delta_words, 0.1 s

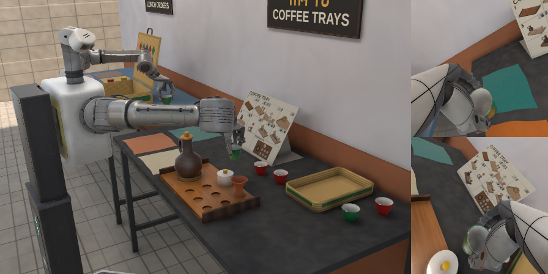R 92 661 1574, 2 100 0, 48 -1 88, 52, tips 13 16 134, 25 83 135, 7 84 135, -11 46 61. L -237 585 2147, 1 100 0, -70 0 -71, 49, tips 13 -17 134, 25 -81 135, 7 -83 135, -11 -47 60. Base. Camera 828, -1 36 93, 100 4 0

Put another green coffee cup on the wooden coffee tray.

R left 45 near 19 ccw 4 tipleft 1 close 15t501509499i500496499m500495499r500500500 L right 0 close 15t503491499i499504499m500505499r500500500 B500500500
